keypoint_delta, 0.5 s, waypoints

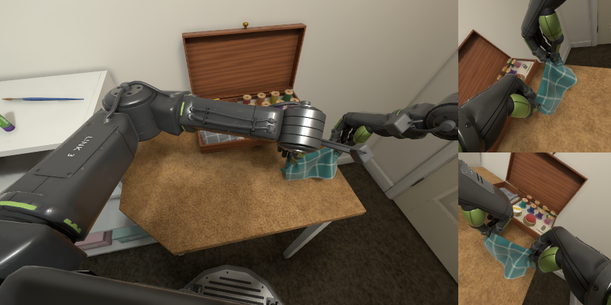R 284 400 336, -21 98 -3, -33 -4 94, 0, tips 16 42 122, 22 55 125, 4 55 124, -12 50 122, -27 52 110. L 171 418 310, 0 100 1, -43 1 -90, 0, tips 14 -41 124, 21 -52 126, 3 -50 126, -13 -47 121, -28 -49 109. Base. Head 9 52. Camera 513, 0 79 62, 100 0 0

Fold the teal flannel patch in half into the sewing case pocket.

R482457502499501503500500503t502520491i498487494m501494497r500500500l500500500 L479448508495499504503498510t505471486i498519492m502508495r500499500l500500500 B500500500
